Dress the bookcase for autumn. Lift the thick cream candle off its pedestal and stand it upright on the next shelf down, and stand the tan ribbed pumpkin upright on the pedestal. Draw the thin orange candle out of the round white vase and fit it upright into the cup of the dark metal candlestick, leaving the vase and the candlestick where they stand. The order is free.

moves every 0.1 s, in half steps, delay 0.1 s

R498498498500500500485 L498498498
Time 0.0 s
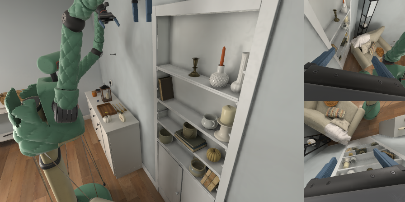C526 R492499444500600500450500587110e391495501 L425506593550561438419507441110e352568691

R500500498
R502504496498496498500
R506510494496494498500
R508514494494492498500
R514522494488488496500
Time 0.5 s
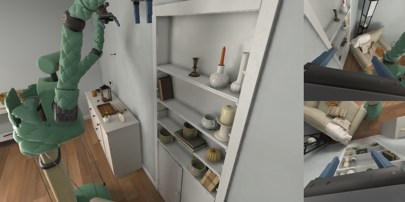C526 R493500444501600498448502585095e391495501 L425506593550561438419507441110e352568691

R522534494484482494500e527518549
R530544491480476492500e529522559
R536550491476474492500e519520550
R538552491476472490500
R536552489476472490500
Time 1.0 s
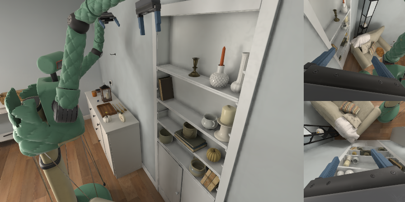C526 R500510443507598484434517574095e393498511 L425506593550561438419507441110e352568691

R534548487476472490500e505512536
R536550487476472490500e505510532
R538550487476472490500e505512530
R538550489476472490500e507512528
R542552491476472490500e500506516
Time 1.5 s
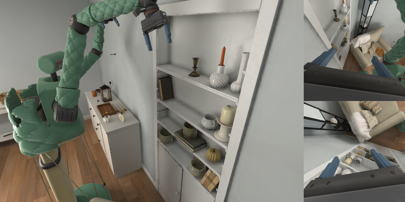C526 R512525441524591465420538545095e390500519 L425506593550561438419507441110e352568691

R540550491476472490500e494498502
R540550491476472490500e494498496
R538550489476472490500e502502502
R538548491476472490500e512506508
R540550493476472490500e516506508
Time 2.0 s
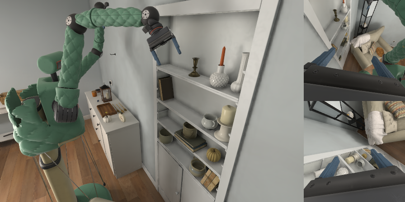C526 R523539440541579454416552513095e386499520 L425506593550561438419507441110e352568691

R540550493476472490500
R542552493476472490500
R540550493476472490500
R540548493476472490500
R538548493476472490500
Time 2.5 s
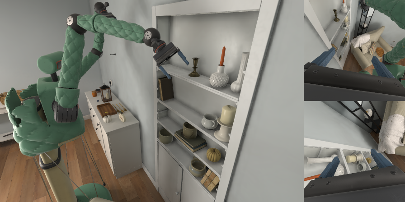C526 R533552439558565451420558483095e387499520 L425506593550561438419507441110e352568691

R538550493478472490500
R538550493476470492500
R538548495476472492500
R538550497478472490500
R538548499478472490500 L500498496
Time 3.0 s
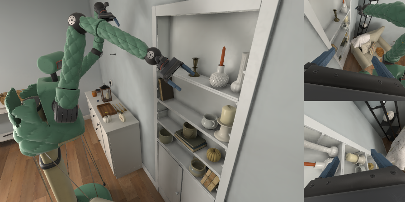C526 R545567439576548457435555447095e393498513 L425506593550561438419507441110e352568691

R538548497476472490500
R538550497476472490500
R536548497478472490500e570518475
R536548499476472490500e574522477
R536548499476472490500e580530490
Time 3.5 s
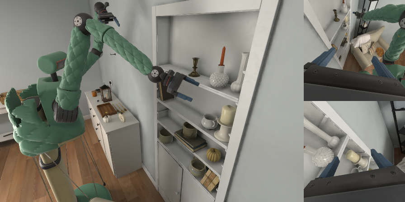C526 R556580440589533469457545422095e404499503 L425506593550561438419507441110e352568691

R536550499476472490500e592542512
R536550501478472492500e599556538
R536550503476472492500e607570554
R534550505476472490500e605572544
R532548503476472490500e596564516
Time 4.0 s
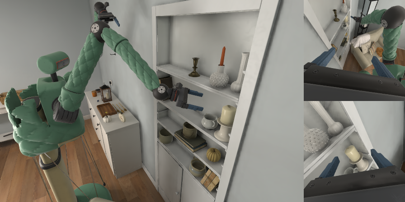C526 R566594441597521488483528406095e425509506 L426506592550561438419507441110e352568691

R532546499476472490500
R532544499476472490500
R536544501478472490500
R540538505478472490500
R552532509482478492500
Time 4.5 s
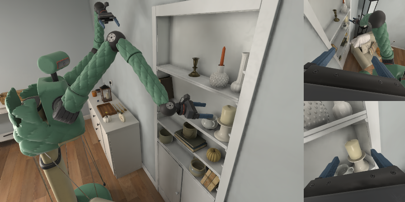C526 R577607442599512510509507401095e445523505 L425506592550561439419507441110e351568692

R566530511490488496500
R564520513
R546508509e536538495
R522496506e520522498
hold
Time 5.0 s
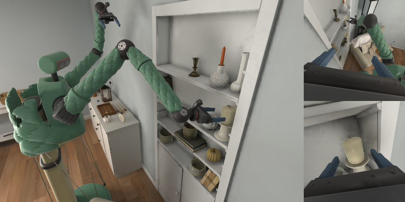C526 R592614444598511517517500402095e458534501 L426506592550561438419507441110e352568691

hold
hold
hold
R500498502
hold
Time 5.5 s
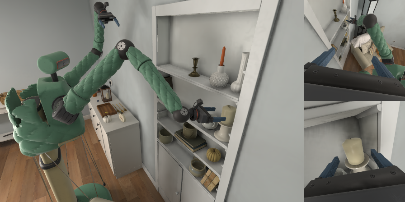C526 R592613444598511517517500401095e458534501 L425506592550561438419507441110e352568691

R498494502
hold
hold
hold
hold
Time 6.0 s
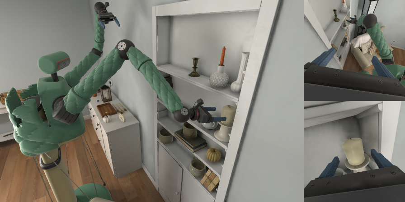C526 R592613444598511517517500401095e458534501 L426506592550561438419507441110e352568691

R512500506
R528502509
R544504511
R548504511
R548504509
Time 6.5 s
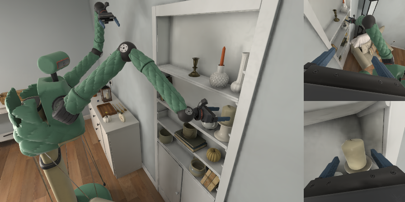C526 R600614446598511517517500401095e461537501 L426506592550561438419507441110e352568691

R540500507
R534498507e528534493
R526496506
R512494504500500498500
hold
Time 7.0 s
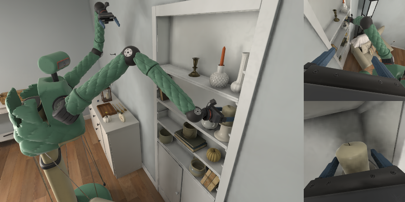C526 R610616448598511517517500401095e466543499 L426506592550561439419507441110e351568691

R496496502
R496496500500500500461
hold
hold
hold
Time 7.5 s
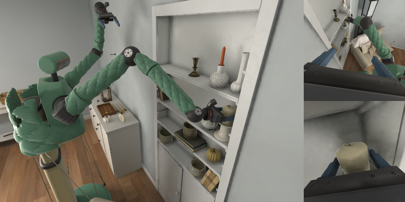C526 R611616448598510517517500402076e466543499 L426506592550561438419507441110e352568691

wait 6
R496494502
R496488502
R496482502
R496478500
R494478500
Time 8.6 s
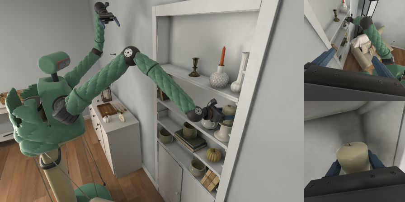C526 R611615448598510517517500402071e466543499 L426506592550561438419507441110e352568691

R494482502
hold
hold
hold
hold
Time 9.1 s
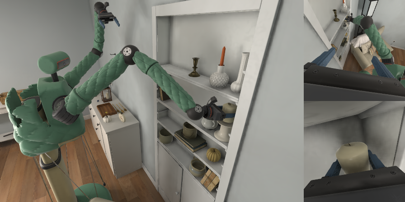C526 R610612448598510517517500402071e465542500 L425506592550561438419507441110e351568691

hold
R494492500
R490490498
hold
hold
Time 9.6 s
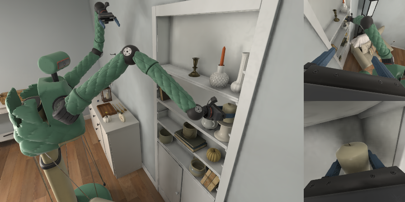C526 R610612448598510517517500402071e465541499 L426506592550561438419507441110e351568691

hold
hold
R480494498
R460494495
R436490491
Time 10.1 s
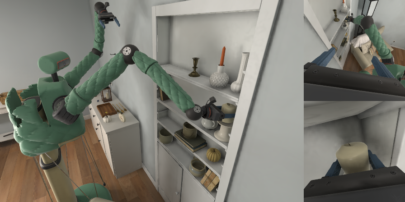C526 R608612447598510517517500401071e464541500 L426506592550561438419507441110e351568691

R414488488e478476510
R400488488e472470511
R392494492500498500500e470472513
R394510508500496500500e476482520
R405528528500494500500e485494528
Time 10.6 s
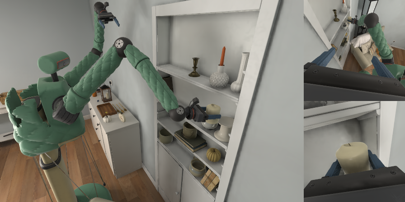C526 R584612445598510518518500402071e455531502 L425506592550561438419507441110e351568692

R425546551498490500500e499510534
R443558569498488500500e509522538
R451566579500488500500e515528540
R453566579500488500500
R453564579500488500500
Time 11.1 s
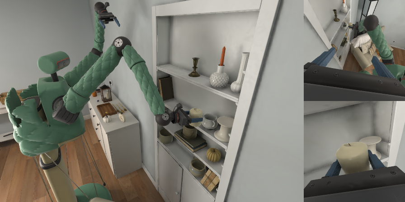C526 R567627460596510526526500403071e452531510 L426506592550561438419507441110e352568691

R451564579500488500500
R453562575500488500500e524572588
R453564577500486500500e524604628
R455566579500488500500e518596610
R457564579500488498500
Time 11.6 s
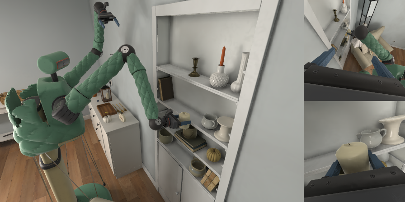C526 R556643478593511536536500407071e455544530 L425506592550561439419508441110e351568691

R453564577500488498500
R451566573500488500500 L494496492
R453564571502488500500
R455566573502488500500e507550540
R457564573500488500500e505550538
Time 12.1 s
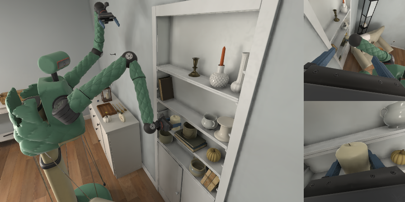C526 R543663502588510546546500411071e456558544 L425506592550561438419507441110e351567691

R455566575500488500500e501554542 L500498498
R455566575500488500500e499556544
R457564573500488500500e497558546
R459564575500488500500e487574564
R465562577500488500500e474588581
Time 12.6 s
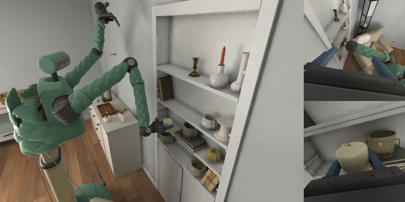C526 R533679520584510554554499416071e455570555 L425506593550561438419507441110e352568691

R487554576500490500500e467582577
R513542572500494500500e471566557 L498498496
R541526563e481544534
R557516555e492530518
R565506547
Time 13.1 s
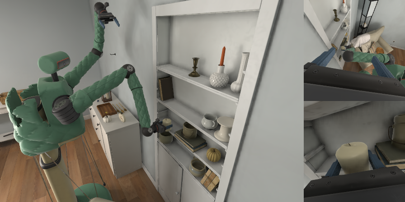C526 R534693542579510560560499420071e448587571 L425506593550561438419507441110e352568691

R565506543
R555506537500500500500
R539506527
R520510514
R508512504
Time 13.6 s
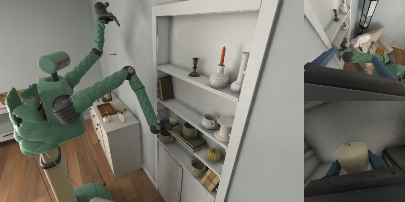C526 R548696553579510560561499420071e448590573 L425506593550561438419507441110e352567691

R502508496
hold
hold
hold
R500500496500500500525
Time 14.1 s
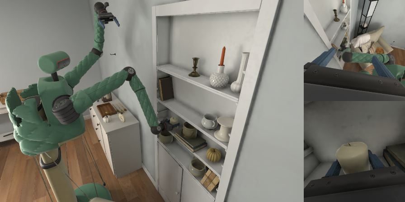C526 R549698553579510560560500420071e449592572 L425506593550561438419507441110e352567691

hold
hold
hold
hold
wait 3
R496496496
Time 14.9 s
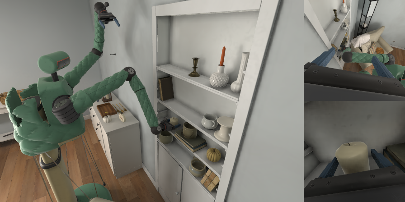C526 R549698553579510560560500420096e449592572 L425506593550561438419507441110e352567691

R486496488
R474494479
R455492463
R437492449e504502496
R427492439e506502496
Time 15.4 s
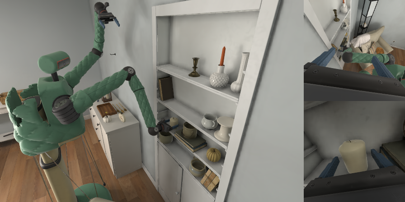C526 R542698548579511560560500420096e448592573 L425506593550561438419507441110e352567691

R427492433500500500514e510506492
R442492419
R468494407500502500500
R502498398500504500500
R530500399502506500500e557522449
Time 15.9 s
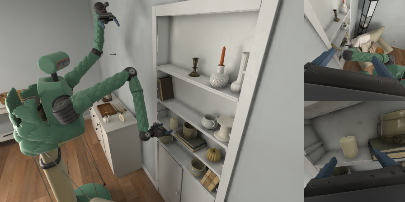C526 R528696527580511559559499420110e452592569 L425506593550561438419507441110e352568691

R546500401500506500500e559520441
R550500403500506500500e557520439
R550500405500506502500
R550496403500506502500
R550498403500506500500
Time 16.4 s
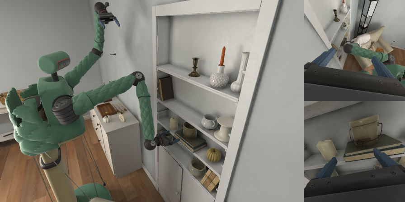C526 R541697502583512555555500417110e467597554 L425506593550561438419507441110e352568691

R550500403500508500500
R550500405498508500500e541520437
R550500403498506502500e541518431
R552500401500506502500
R550500405500508500500
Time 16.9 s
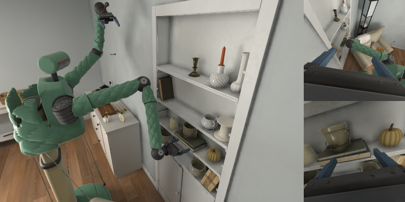C526 R556697477585513550551500414110e479601536 L425506593550561438419507441110e352568691

R548498407500508500500
R550498407500506500500
R556500413498506502500
R563500423498508502500e523526442
R571498455500506500500e517520454
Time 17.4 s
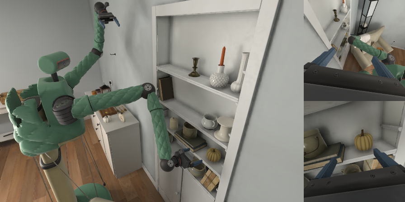C526 R571698453588514545546500411110e488608518 L426506592550561438419507441110e351568691

R572500487e510522476
R558500509e504522494
R536498515e502514498
R514494512
hold
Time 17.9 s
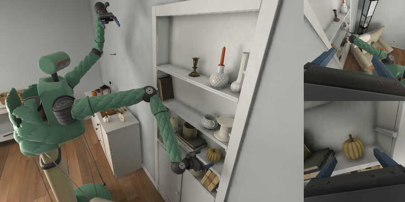C526 R586699450589514544544500410110e490610511 L426506592550561438419507441110e352568691

R496496502
L494496498
hold
hold
R498498502
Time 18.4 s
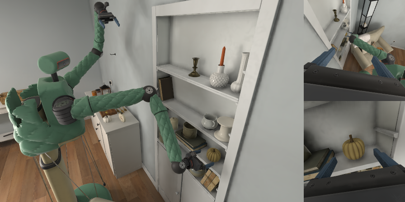C526 R586699450589514544544500410110e490610511 L426506592550561439419507441110e352568691

hold
R498496502
hold
hold
hold
R510498508
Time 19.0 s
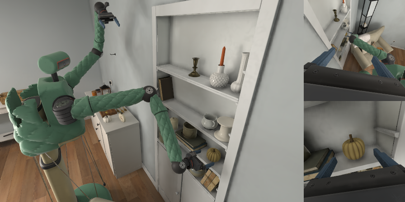C526 R587699451589514544544500410110e490610511 L426506592550561438419507441110e352568691

R526500516
R538502523
R544502525
R542502525e498540516
R536500521e495552528
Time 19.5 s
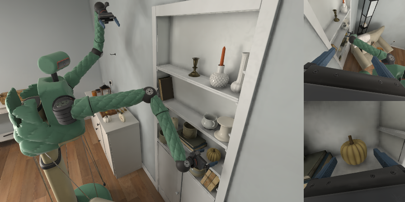C526 R595701455589514544544500410110e491613512 L426506592550561438419507441110e352568691

R532500521e496546520
R526498516e500530504
R512496508e502516496
R502496502
hold
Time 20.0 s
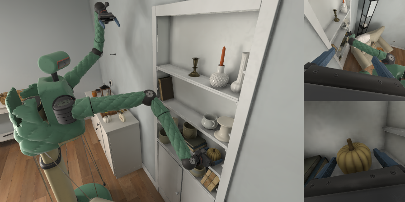C526 R603702459589514544544500410110e490619515 L426506592550561438419507441110e351567692

R496496500500500500462
hold
hold
hold
hold
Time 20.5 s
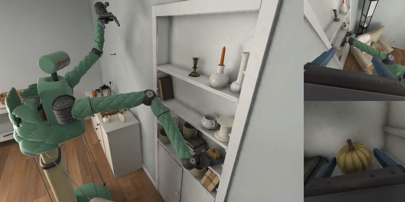C526 R604702459589514544544500410110e490619515 L426506592550561439419507441110e351567692

hold
hold
hold
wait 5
R496488500
R496482500
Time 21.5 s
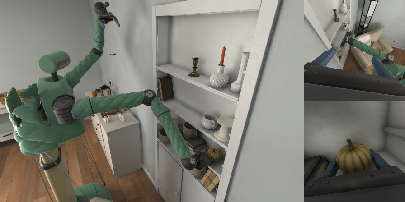C526 R604702459589514544544500410086e490619515 L426506592550561438419507441110e351567692

R496478500
R496480500
R498486502
R498492502
hold
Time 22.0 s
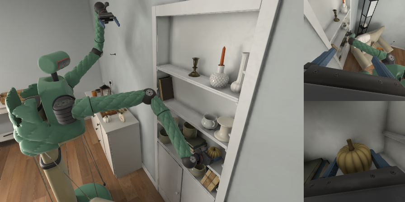C526 R604698459589514544544500410086e490617516 L426506592550561438419507441110e351567692

hold
R482494494
R466492487
R444492475
R427490467e500500500
R413490460e500496498
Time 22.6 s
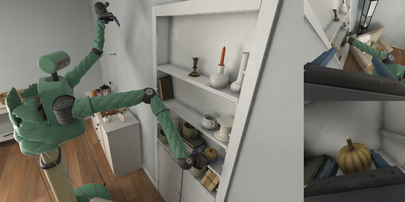C526 R595698455589514543544500410086e489616516 L426506592550561438419507441110e351567692

R407486456e500496498
R413468460500502498500e498484502
R421446463500504498500e494468508
R448422477500508500500e488448516
R470400487500512500500
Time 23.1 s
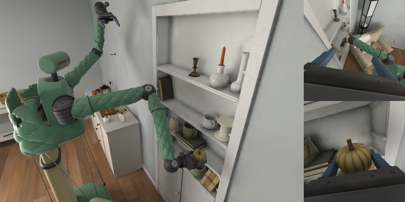C526 R574690445590514541541500409086e489610517 L426506592550561439419507441110e351567691

R488388496500512500500
R494388500500512500500
R498388500500512498500
R498388500500512498500e467430533
R498392498500512500500e465432531
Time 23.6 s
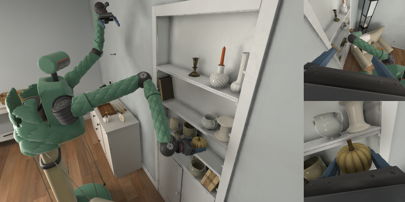C526 R572662444594514531531500405086e482589525 L425506592550561438419507441110e352568691

R498392498500512500500e463440533
R496390498500512500500e459442537
R496388500500512500500e457442535
R498386500500512498500e457444533
R502392500498512498500e459452531
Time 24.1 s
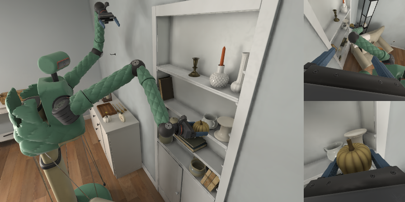C526 R572634443597514520520500402086e471570532 L426506592550561438419507441110e352568691

R520404504500512500500
R540418503500512500500
R560448505
R574476507
R580496506
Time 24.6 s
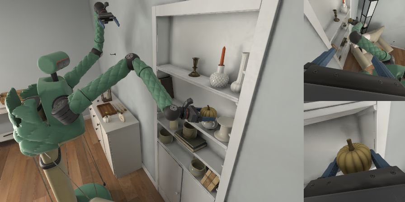C526 R582614445598514512512499401086e463560536 L425506593550561438419507441110e352568691

R582504506
R580506506
R574504507e532536475
R558506507e528532479
R542506507
